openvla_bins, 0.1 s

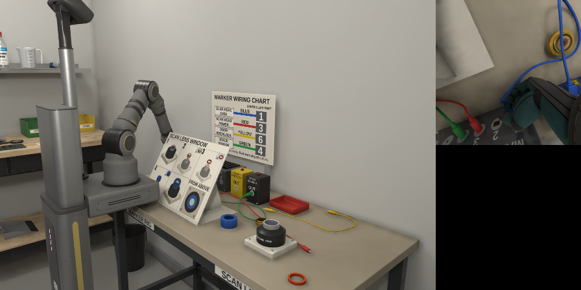R -125 145 1681, 82 48 -31, -28 81 51, 0, tips 15 32 90, 16 45 91, 5 37 56. Base. Camera 531, 0 -98 -21

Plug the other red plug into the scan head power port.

129 128 129 128 128 128 0 128 128 128 128 128 128 128 128 127 128 128 128
